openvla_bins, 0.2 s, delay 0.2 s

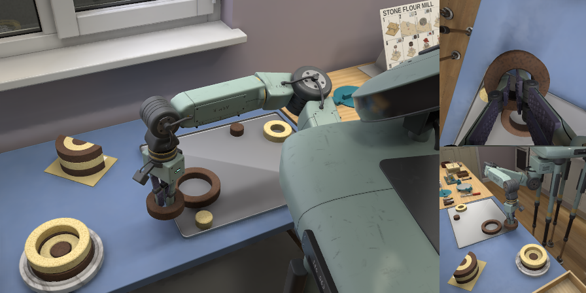R -128 131 1063, -2 78 62, -79 -40 47, 9. Base. Camera 872, 2 -78 -62

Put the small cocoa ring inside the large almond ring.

95 134 113 128 128 128 21 128 128 128
